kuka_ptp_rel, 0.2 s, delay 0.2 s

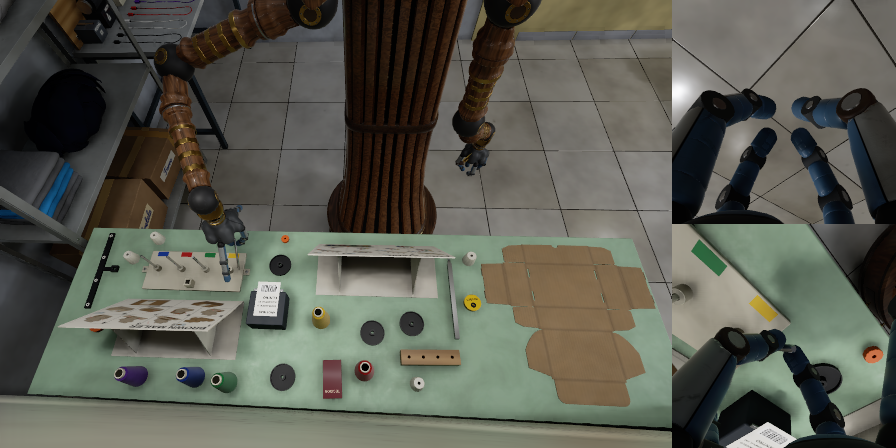R joints 90 72 -116 105 64 -71 -69, 483 -547 861, 0 0 -100, -4 100 0, 4, tips 0 -11 179, 135 0 167, 0 13 179, -135 0 167. L joints 91 -1 50 50 1 -50 -51, -178 441 426, 0 0 -100, 0 -100 0, 30, tips 0 24 178, 25 0 179, 0 -25 179, -25 0 179. Torso joints 475. Base. Camera 977 -105 1975, -46 -7 -89, -6 100 -5

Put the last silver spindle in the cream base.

R: PTP_REL {A1 -2.18, A2 0.24, A3 1.52, A4 -1.71, A5 1.29, A6 -0.60, A7 -0.17}
R: GRIP(0.4)
L: PTP_REL {A1 -0.05, A2 -0.06, A3 -0.05, A4 0.09, A5 0.06, A6 -0.05, A7 0.05}
L: GRIP(30.2)
